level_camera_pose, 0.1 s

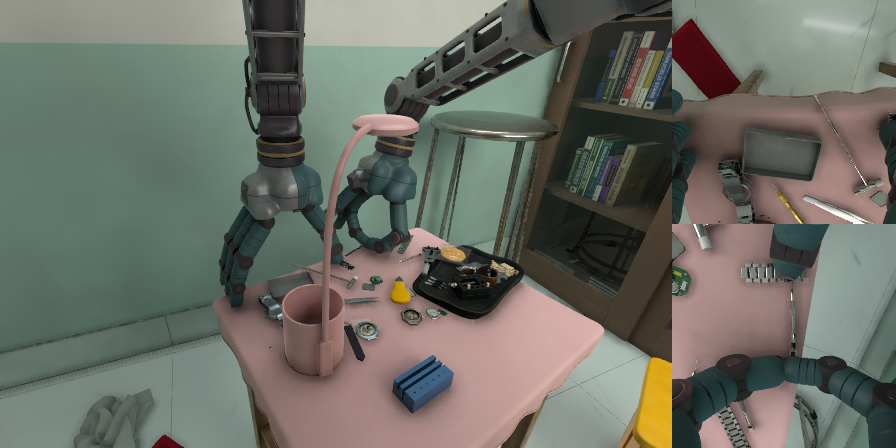R 80 437 723, -20 97 -11, -69 -6 72, 0, tips 0 -13 207, 37 145 223, 0 9 209, -37 135 227. L -100 416 599, -2 100 1, 87 1 50, 202, tips 0 120 232, 37 -117 235, 0 -117 234, -37 -117 234. Camera 444, 0 46 89, 100 -1 0
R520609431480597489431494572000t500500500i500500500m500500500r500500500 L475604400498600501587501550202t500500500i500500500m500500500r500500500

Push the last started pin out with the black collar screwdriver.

R519610432480597489431494572000t500495499i500511492m500503499r500518488 L474608397488599494585513550193t500492503r500501500
